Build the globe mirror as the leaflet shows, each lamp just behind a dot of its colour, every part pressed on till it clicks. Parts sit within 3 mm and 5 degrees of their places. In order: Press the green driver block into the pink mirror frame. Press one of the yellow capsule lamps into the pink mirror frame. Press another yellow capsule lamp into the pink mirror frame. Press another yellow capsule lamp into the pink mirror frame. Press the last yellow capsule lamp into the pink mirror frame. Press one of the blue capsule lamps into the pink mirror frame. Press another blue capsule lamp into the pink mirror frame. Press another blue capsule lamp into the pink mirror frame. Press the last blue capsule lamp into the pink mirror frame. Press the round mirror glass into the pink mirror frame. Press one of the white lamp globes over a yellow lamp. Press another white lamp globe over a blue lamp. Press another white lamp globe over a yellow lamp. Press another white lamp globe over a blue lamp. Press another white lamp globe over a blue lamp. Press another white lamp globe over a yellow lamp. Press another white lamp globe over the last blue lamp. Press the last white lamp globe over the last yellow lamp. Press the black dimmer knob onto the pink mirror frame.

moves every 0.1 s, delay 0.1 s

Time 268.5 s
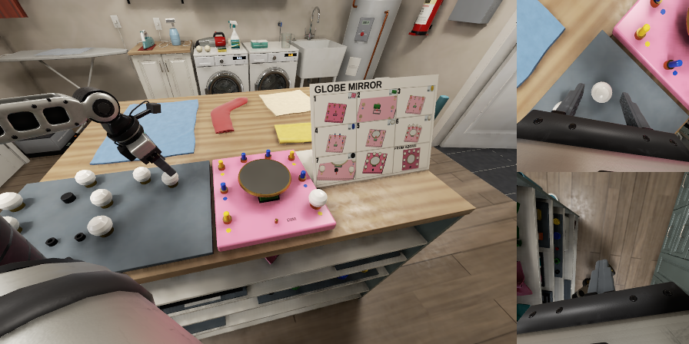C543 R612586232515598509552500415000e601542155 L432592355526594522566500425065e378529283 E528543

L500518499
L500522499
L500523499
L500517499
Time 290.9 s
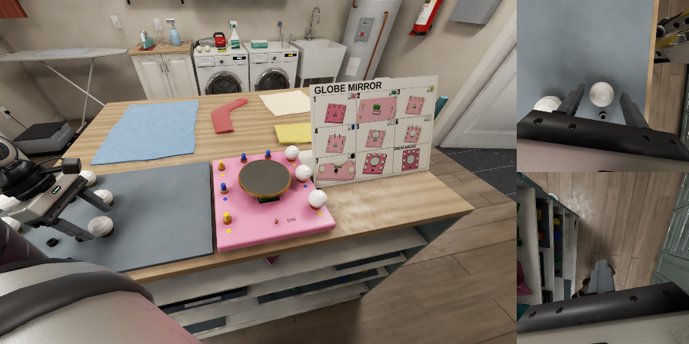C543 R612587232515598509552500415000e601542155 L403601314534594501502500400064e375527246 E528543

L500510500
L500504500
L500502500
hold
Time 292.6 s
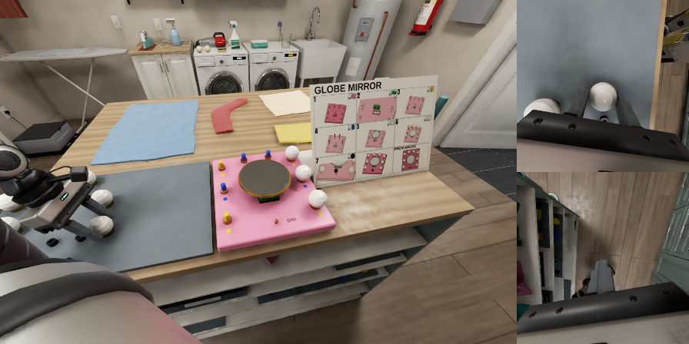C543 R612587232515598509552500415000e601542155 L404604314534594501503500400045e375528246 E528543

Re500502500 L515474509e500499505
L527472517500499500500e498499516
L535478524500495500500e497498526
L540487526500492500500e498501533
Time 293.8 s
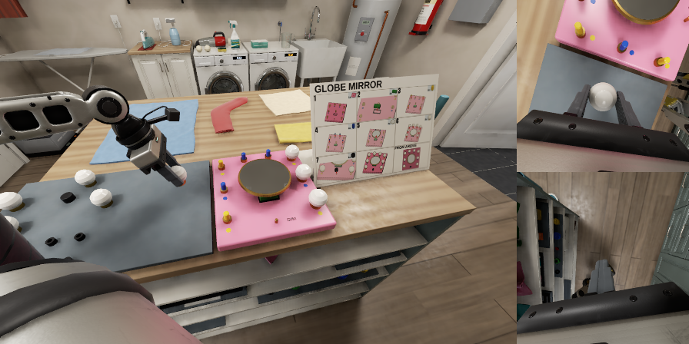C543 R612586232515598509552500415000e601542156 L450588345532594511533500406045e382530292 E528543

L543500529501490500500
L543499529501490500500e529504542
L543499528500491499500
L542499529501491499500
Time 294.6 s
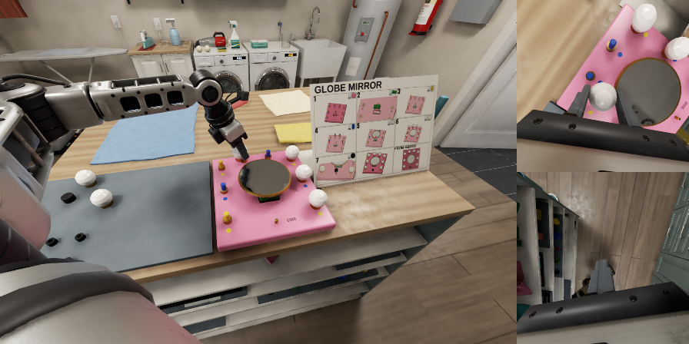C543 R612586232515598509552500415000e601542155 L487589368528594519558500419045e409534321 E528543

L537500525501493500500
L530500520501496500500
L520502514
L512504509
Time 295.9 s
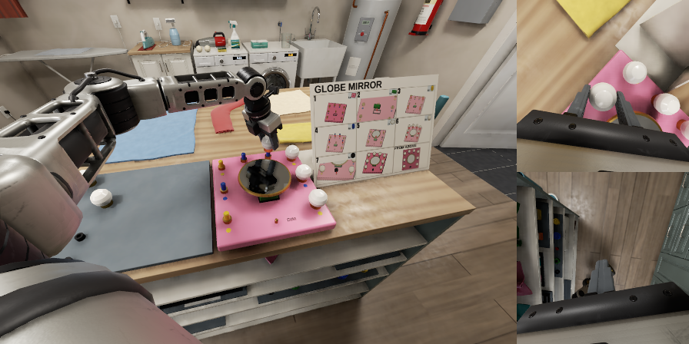C543 R612586232515598509552500415000e601542156 L507591381525594523566500425045e432535330 E528543

L500510500
L501509500
L501507500
L500505500
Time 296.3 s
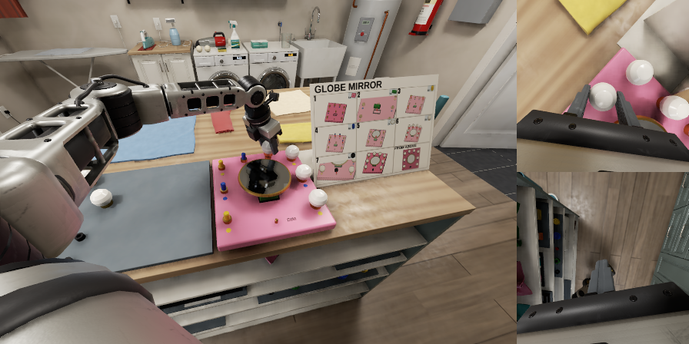C543 R612586232515598509552500415000e601542156 L507596382525594523566500425045e432537330 E528543

L499503500
L499502500
L500502500
hold
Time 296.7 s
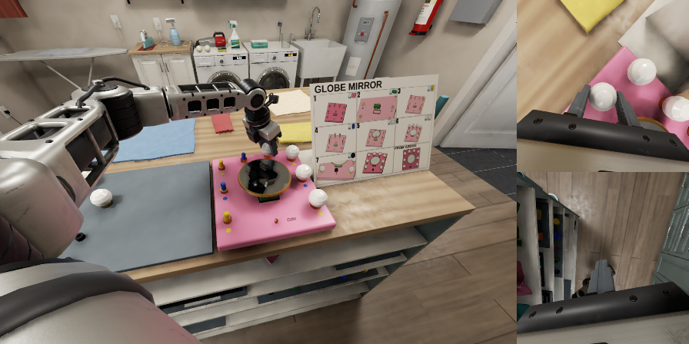C543 R612586232515598509552500415000e601542155 L507597381525594523566500425045e432538330 E528543

hold
L500500500
hold
L500501500
L500504500
L500508500
L500509500
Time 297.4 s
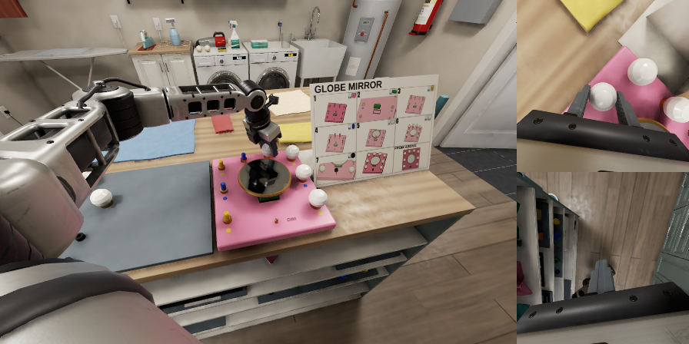C543 R612586232515598509552500415000e601542156 L507599381525594523566500425045e433539330 E528543

L500510500
L499512500
L499514500
hold
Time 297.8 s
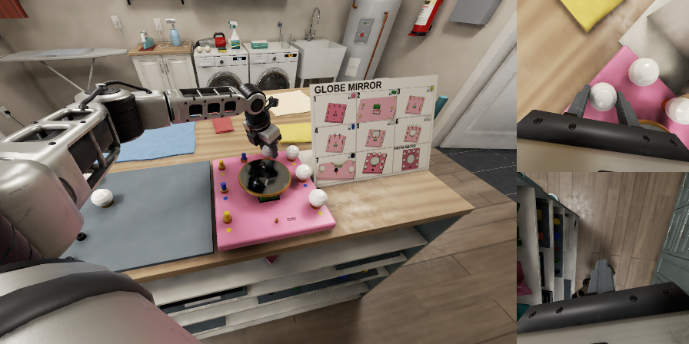C543 R612586232515598510552500415000e601542156 L507599382526593524566501425045e433539331 E528543

hold
hold
L500507500
L500501500
L500500500
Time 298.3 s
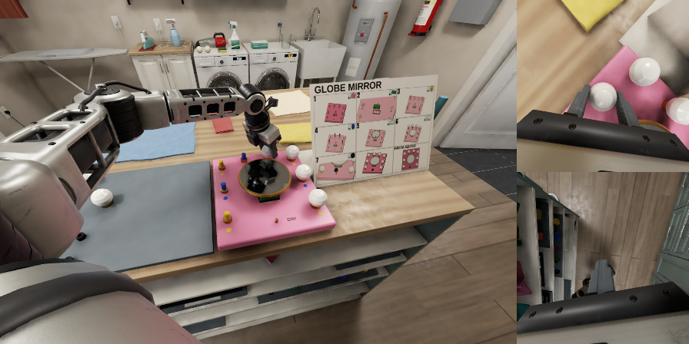C543 R612586232515598509552500415000e601542156 L507599382526594524567501425045e432539330 E528543

L500500500499500500512
hold
L500498500
L499491499
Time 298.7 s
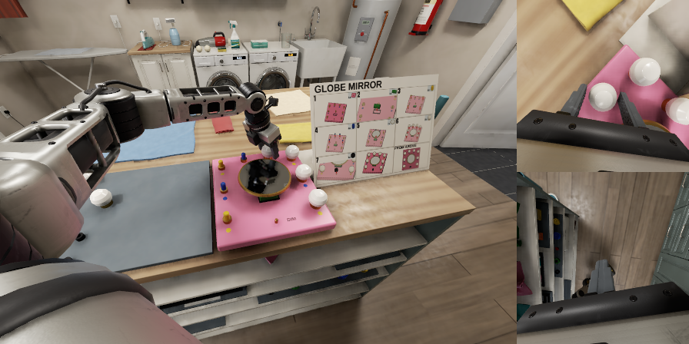C543 R612586232515598509552500415000e601542155 L507599382525594523567500425057e433539330 E528543

L495482497
L481479492e478488495
L467481487500499500508e465487490
L458488483500496500500
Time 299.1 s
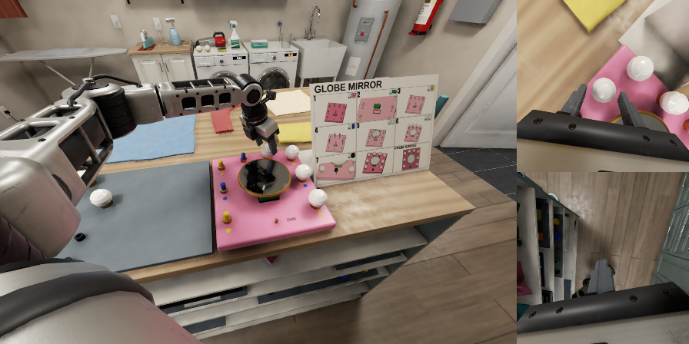C543 R612586232515598509552500415000e601542155 L501592379525594523567500426057e423535328 E528543

L454494481500493500500
L453498481500491500500
L452500481499490500500
L452501481499490500500
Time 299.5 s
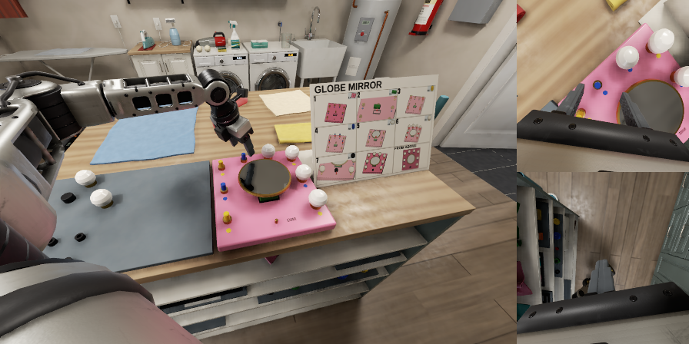C543 R612586232515598509552500415000e601542155 L483589372523594526573501432065e408534321 E528543

L452501481500490500500
L452501481500490501500
L452500481499491501500
L452500481499491500500
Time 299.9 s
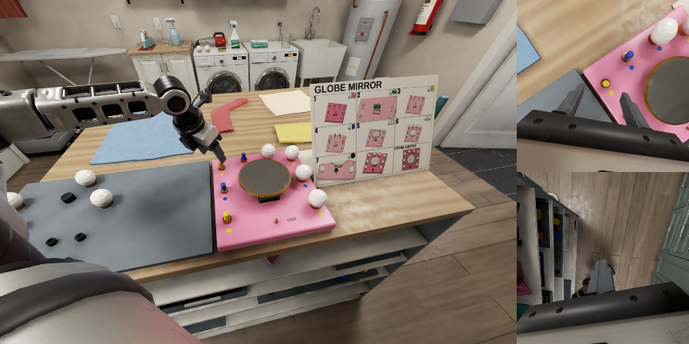C543 R612586232515598509552500415000e601542155 L461589364519594529583501444065e392532307 E528543

L452500481499490500500
L452500481500490500500
L452500481500491500500e481495457
L452501480499491500500e484497455
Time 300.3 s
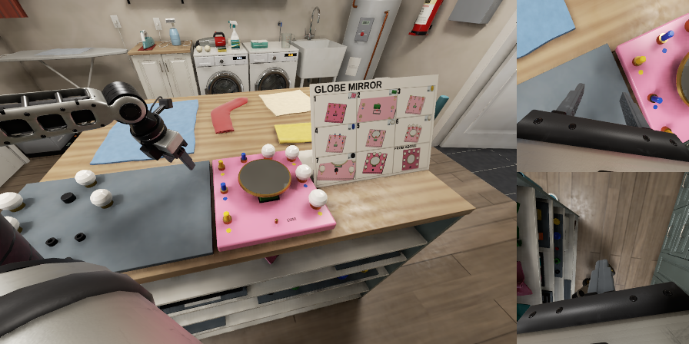C543 R612586232515598509552500415000e601542155 L440589356514594531591500457065e380529288 E528543

L452501481500490500500e488498456
L452500481500490500500e492495457
L452500481499490500500e495495460
L452500481500490501500
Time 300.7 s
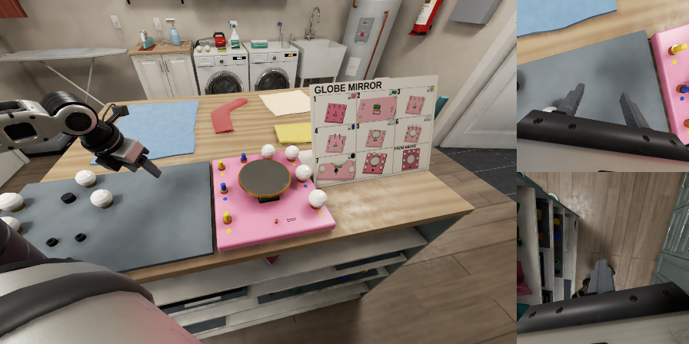C543 R612587232515598509552500415000e601542155 L418589347510594533596500471065e375528268 E528543

L453500481500491500500
L459501483500494500500
L466503486500496500500
L477505490
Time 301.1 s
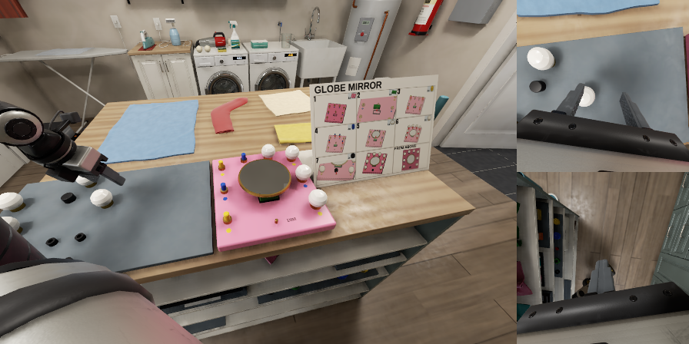C543 R612586232515598509552500415000e601542156 L398589339506594534599500484065e374526252 E528543

L487506495e501502494
L494504498e500504497
hold
hold
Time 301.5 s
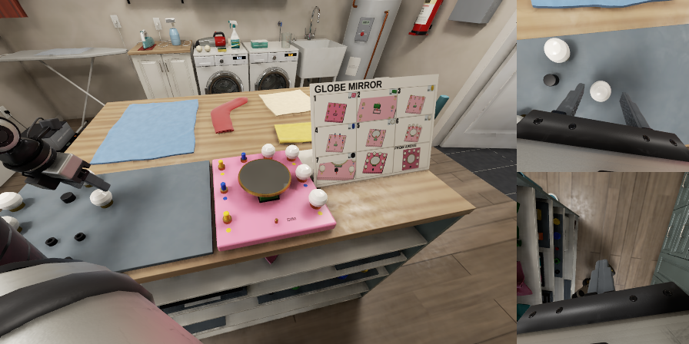C543 R612587232515598509552500415000e601542155 L391592336505594534599500485065e375526248 E528543

hold
L500509501
L500519501
L500524501
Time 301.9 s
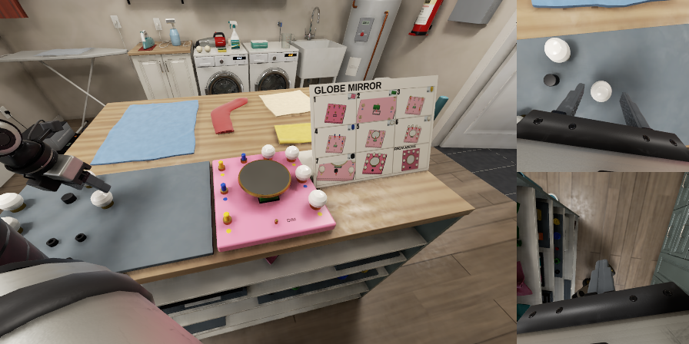C543 R612587232515598509552500415000e601542155 L390594336505594534599500485065e374527248 E528543

L500523500
L500517500
L500510500
L500505500
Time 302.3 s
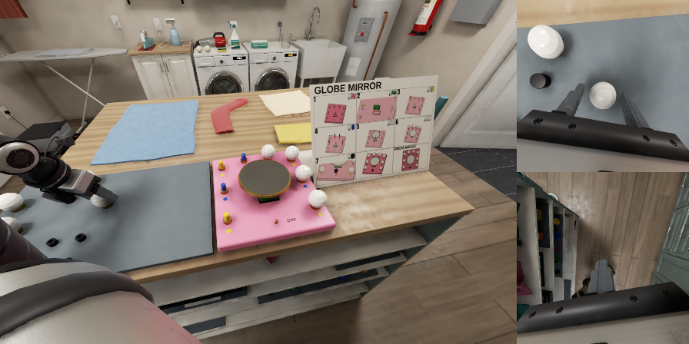C543 R612587232515598509552500415000e601542155 L391604336505594534599500485065e374527251 E528543

L500502500
hold
hold
L500500500500500500460
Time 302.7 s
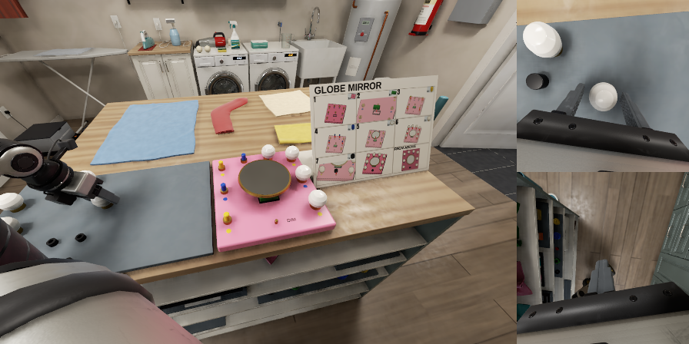C543 R612587232515598509552500415000e601542155 L390604336505594534599500485065e374527252 E528543

L500500500500500500460
L500500500500500500460
L500500500500500500490
L500500500500500500490
L500500500500500500490
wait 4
L502489500e501501498
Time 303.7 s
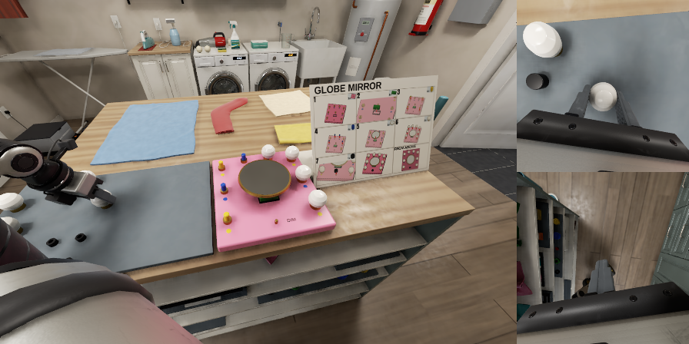C543 R612587232515598509552500415000e601542155 L390604336505594534599500485042e374527252 E528543

L505478502e501500497
L515470507e500499503
L527467512e499497512
L538473517e499499526
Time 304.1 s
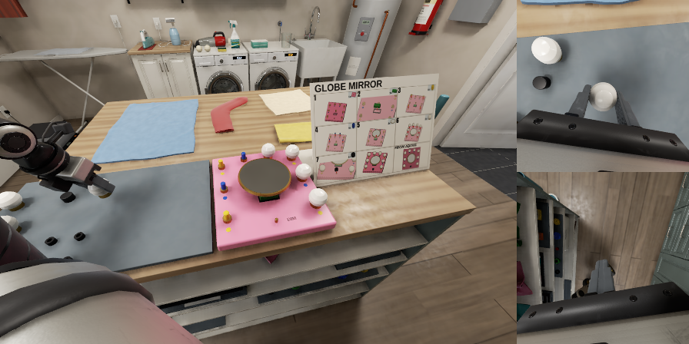C543 R612586232515598509552500415000e601542156 L397591339505594534599500485042e374526253 E528543

L545481520e500502536
L548486522500500500500e502503543
L549491522e504504545
L549494522e509504549
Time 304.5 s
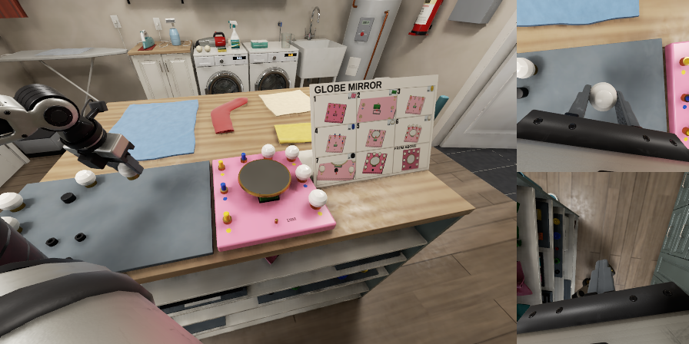C543 R612587232515598509552500415000e601542155 L415586347505594534599500486042e374527265 E528543

L550497522e513505550
L550498522
L550499523
L550500522
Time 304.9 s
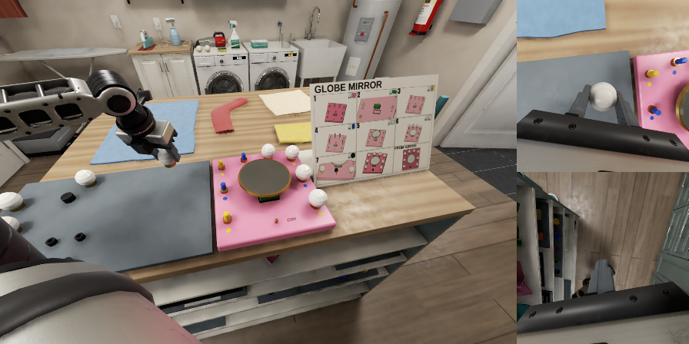C543 R612586232515598509552500415000e601542155 L438584357505594534599500486042e380529288 E528543

L550500522
L550500522
L550500522
L549501522e541503537
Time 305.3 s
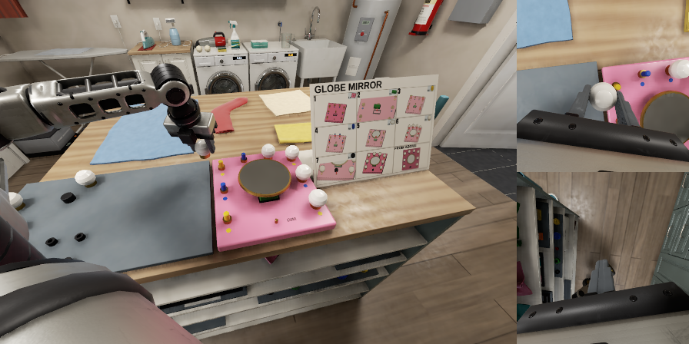C543 R612586232515598509552500415000e601542155 L460584367505594534599500486042e394532309 E528543

L548502522e543500533
L543505520
L535509516
L522512510
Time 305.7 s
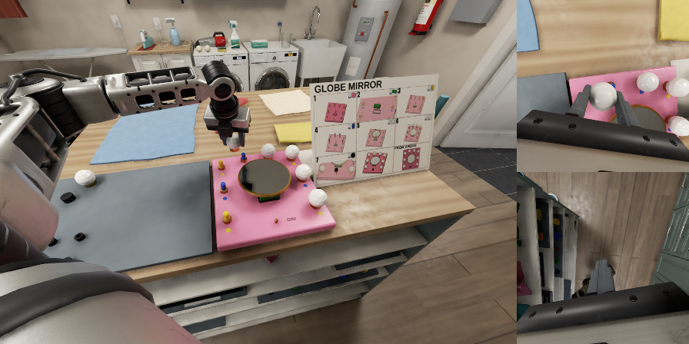C543 R612586232515598509552500415000e601542155 L481586376505594533599500486042e412533323 E528543

L511512505
L503507502
hold
hold
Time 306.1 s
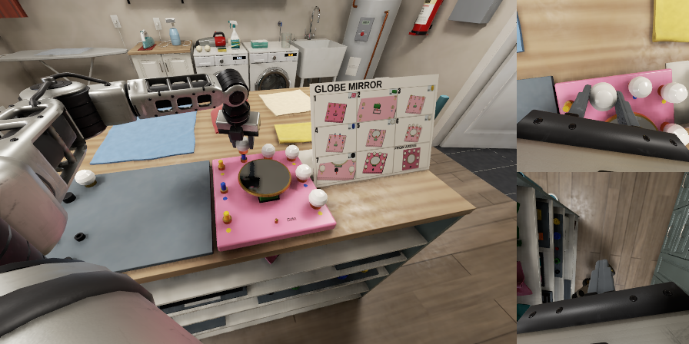C543 R612586232515598509552500415000e601542155 L485590378505594534599500486042e419535326 E528543

hold
L500505499
L500511499
L500512500
L500511501
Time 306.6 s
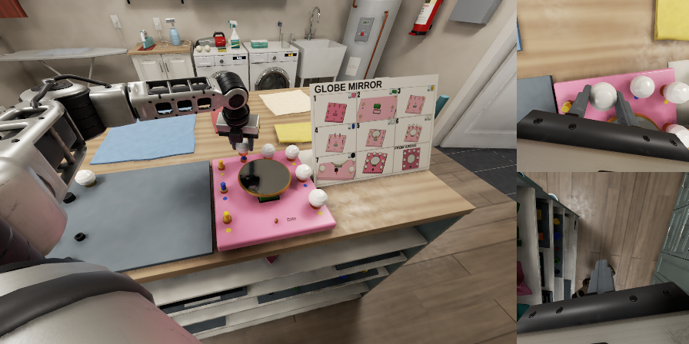C543 R612586232515598509552500415000e601542156 L485592377505594534599500485042e418536326 E528543

L500509500
L500507500
L500505500
L500503500
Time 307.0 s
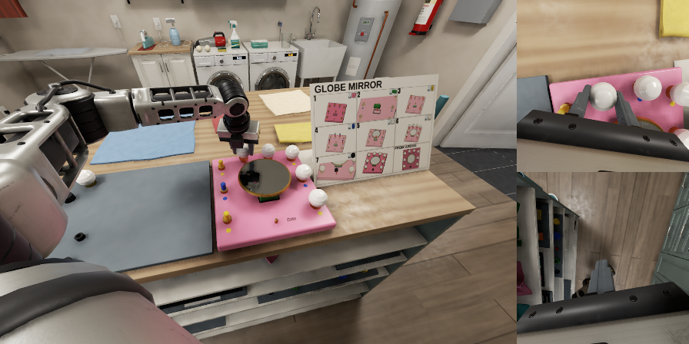C543 R612586232515598509552500415000e601542156 L485596378505594534599500485042e419538326 E528543

L500502500
L500502500
L500502500
hold
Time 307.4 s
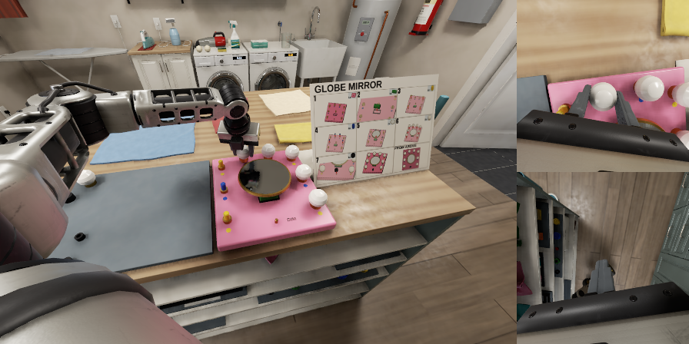C543 R612586232515598509552500415000e601542155 L485597378505594534599500485042e419538326 E528543

hold
hold
L500504500
L500508500
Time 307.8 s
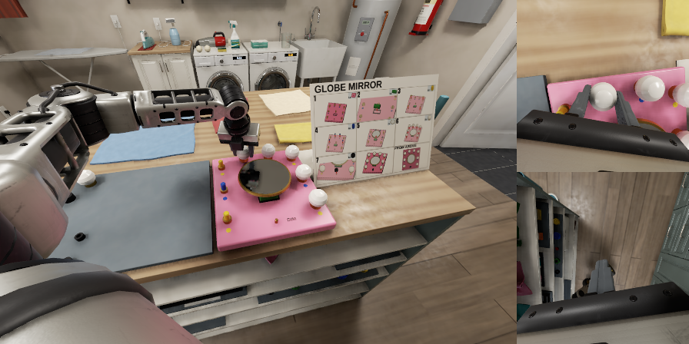C543 R612586232515598509552500415000e601542155 L485598378505594534599500485042e419538326 E528543

L500509500
L500510499
L500512499
L500513499
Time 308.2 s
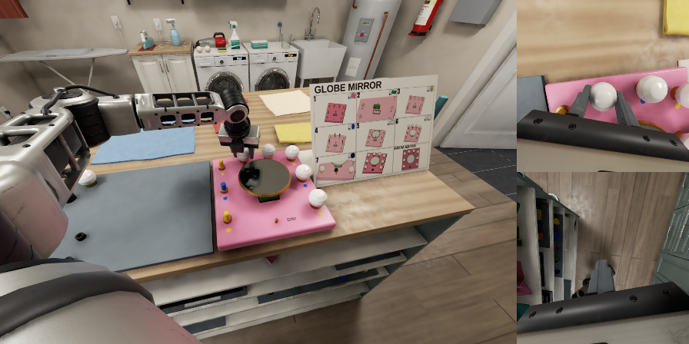C543 R612586232515598510552500415000e601542156 L485599378505593535599500486042e419539326 E528543

L500513499
hold
hold
L500507499
L500501499
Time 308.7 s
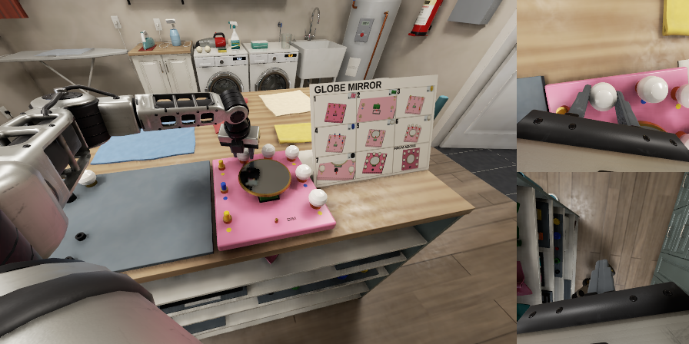C543 R612586232515598510552500415000e601542156 L485599378505593535599500485042e419539326 E528543

L500500499
L500500499499500501515
hold
hold
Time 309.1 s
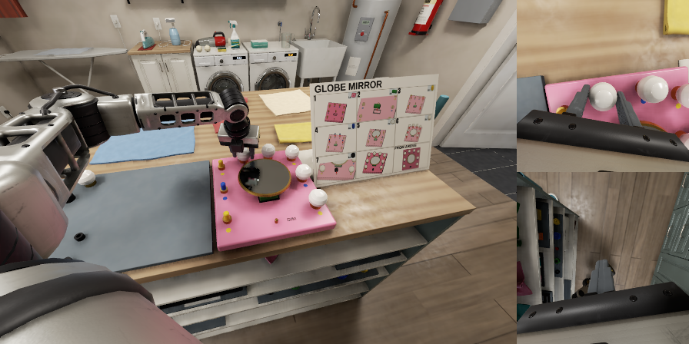C543 R612586232515598509552500415000e601542156 L485599378505594534599500485058e419539326 E528543

hold
L500498500
L500489500
L498479500
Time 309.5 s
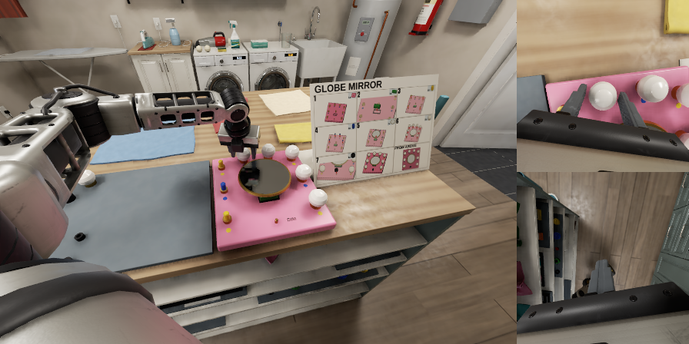C543 R612586232515598509552500415000e601542155 L485599377505594534599501485057e419539326 E528543

L489469498e488484496
L478464496e481483492
L465471493500498500500
L454483491500498500508
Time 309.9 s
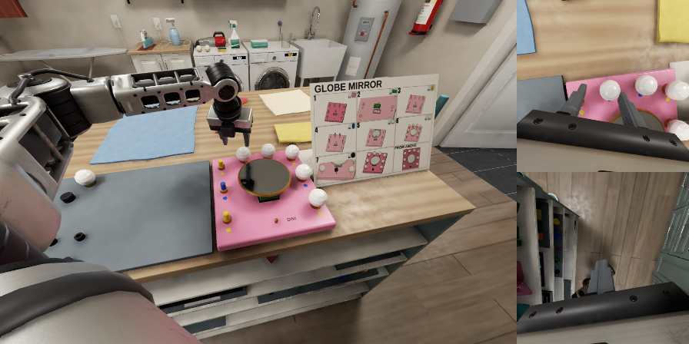C543 R612586232515598509552500415000e601542156 L478585376505594534599500486057e414534324 E528543

L448493491499498500500
L447498490499497500500
L447500489500497500500
L447500490500498500500
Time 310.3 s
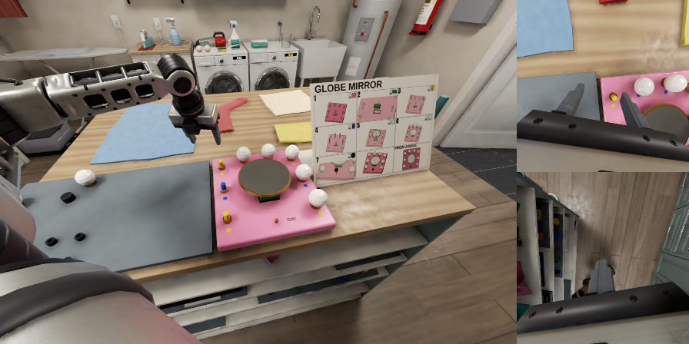C543 R612586232515598509552500415000e601542155 L452582371503594534600500490065e394531308 E528543

L447501490500498500500
L448501490500498500500
L448500490499498500500
L447500490499497500500
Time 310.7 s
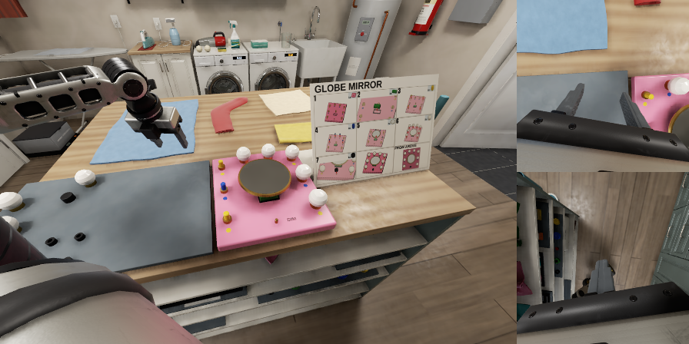C543 R612586232515598509552500415000e601542156 L429582367503594534600500493065e382529292 E528543

L447500490500497500500
L447500490500497501500
L447500490e490499470
L447501490500498500500e493502474
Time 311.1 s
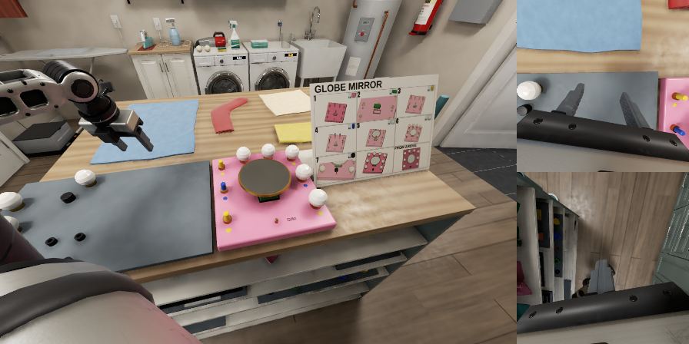C543 R612586232515598509552500415000e601542155 L405582363501594534600500497065e376528278 E528543

L447500491500497500500
L447500490500497500500
L448502490500498500500
L449505490500498500500
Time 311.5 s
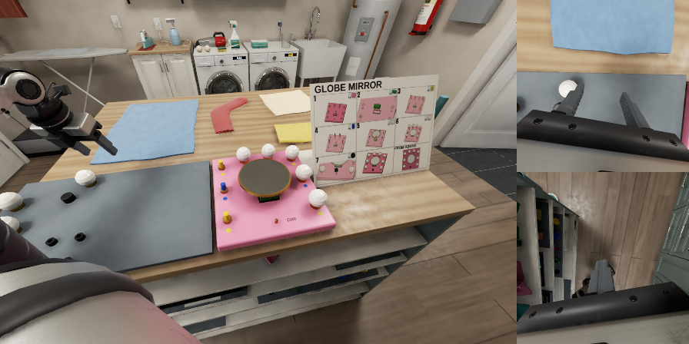C543 R612586232515598509552500415000e601542155 L384582359500594534600500500065e375528270 E528543

L458512492500498500500
L470519494
L483519497500499501500
L493515499e499506501
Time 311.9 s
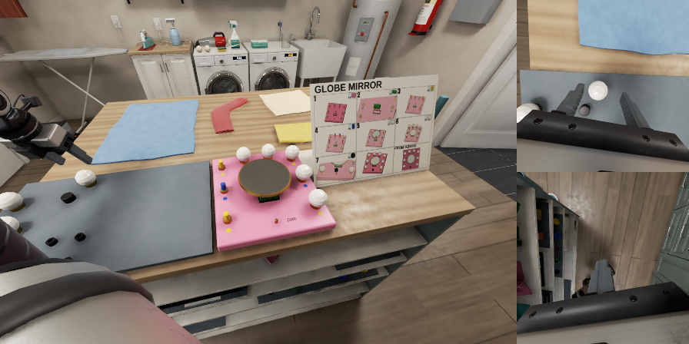C543 R612586232515598509552500415000e601542155 L367589356500594534600500503065e374528266 E528543

L498509500e500505501
L500503500
hold
hold
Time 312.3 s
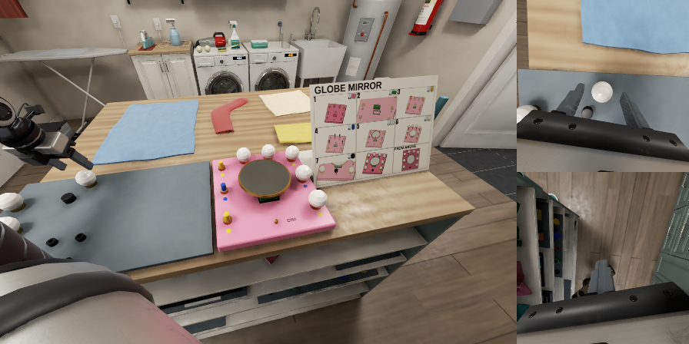C543 R612587232515598509552500415000e601542155 L367592356499594534600500503065e374530266 E528543

L501509500
L502519500
L501524500
L501523500
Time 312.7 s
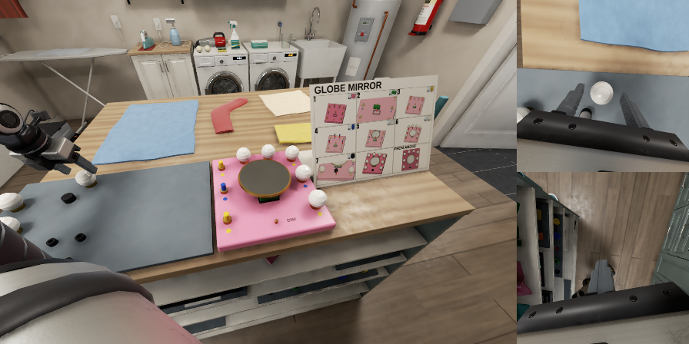C543 R612587232515598509552500415000e601542155 L367599356499594534600500503065e374530267 E528543

L501517500
L500510500
L500505499
L500502500
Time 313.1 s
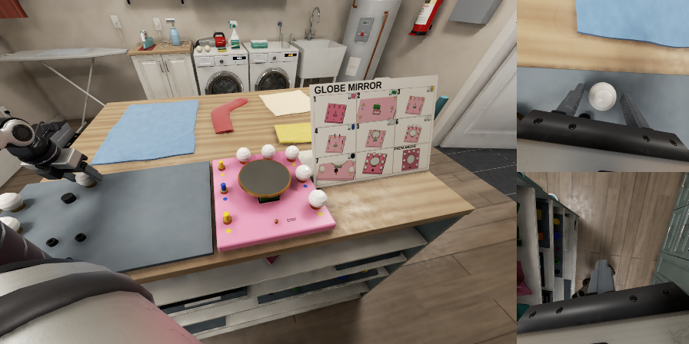C543 R612587232515598509552500415000e601542155 L367604356499594534600500503065e375530269 E528543

hold
hold
L500500500500500500460
L500500500500500500460
L500500500500500500460
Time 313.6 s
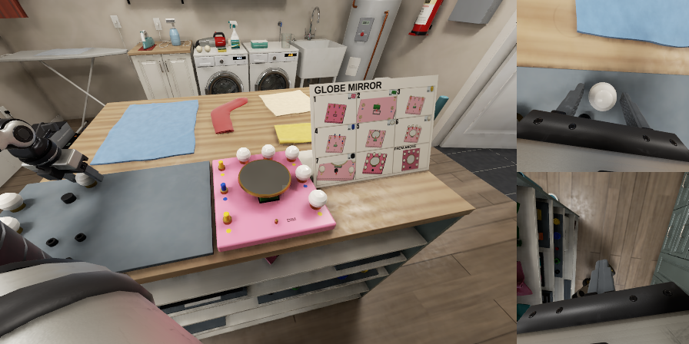C543 R612587232515598509552500415000e601542155 L367604356499594534600500503048e375530269 E528543

L500500500500500500490
L500500500500500500490
L500500500500500500490
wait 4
L505492501
L512486501
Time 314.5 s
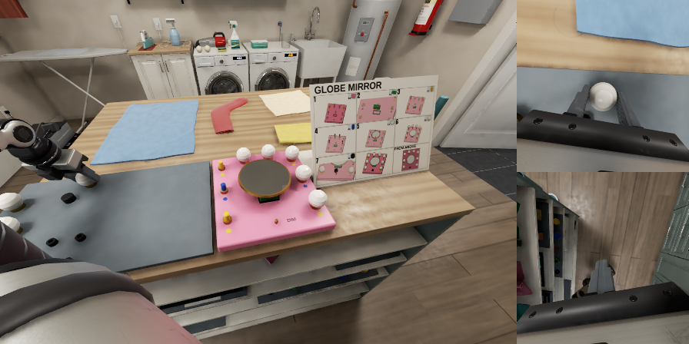C543 R612587232515598509552500415000e601542155 L368603356499594534600500503045e375530269 E528543

L526487503
L538491505
L546493506
L549494506e502501512
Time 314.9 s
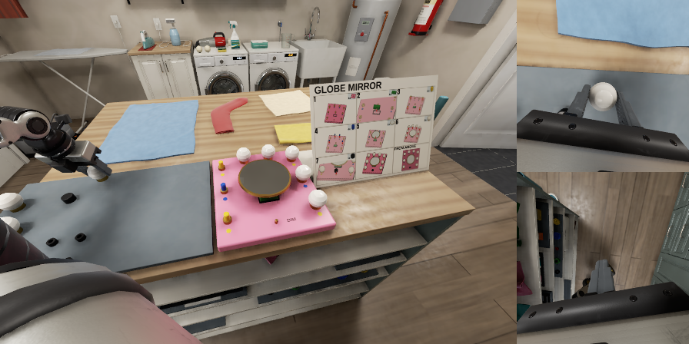C543 R612587232515598509552500415000e601542155 L381599358499594534600500503045e375529269 E528543

L550494507e503503516
L550494507e504502519
L550494506e505502521
L550494506
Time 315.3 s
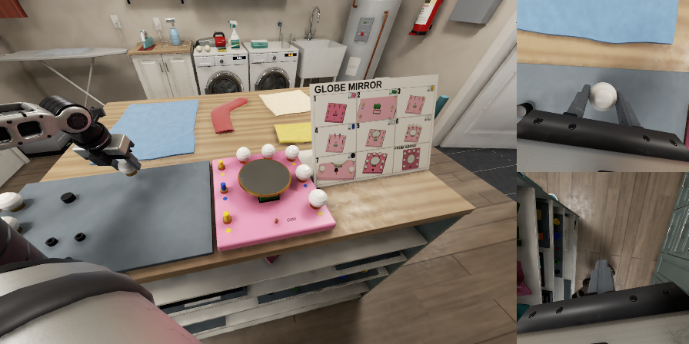C543 R612586232515598509552500415000e601542155 L406595361499594534600500503045e377529278 E528543

L549494507
L549495507
L550495506
L550494506
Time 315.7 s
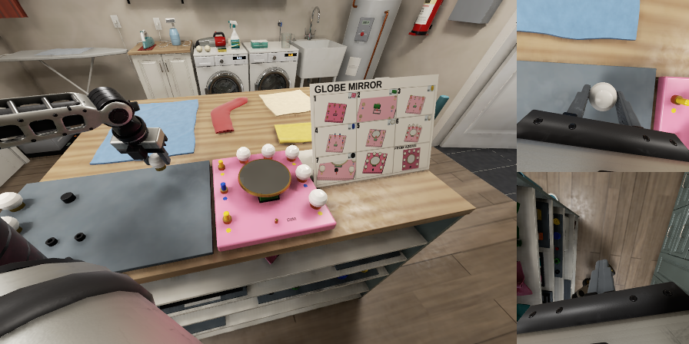C543 R612586232515598509552500415000e601542155 L428593363499594534600500503045e382530291 E528543

L550494507
L549494507
L549494507
L548495506e527500533
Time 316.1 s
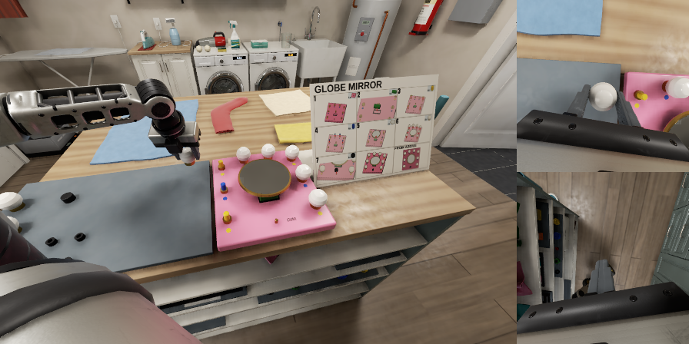C543 R612586232515598509552500415000e601542155 L450590366499594534600500503045e392532306 E528543

L542496505e527498528
L534497505
L524500503
L515503502
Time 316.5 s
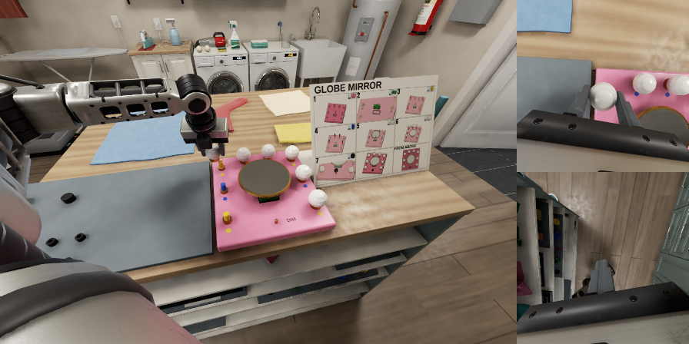C543 R612587232515598509552500415000e601542155 L465589368499594534600500503045e401532315 E528543

L507502501
L502501500
hold
hold
L500505500
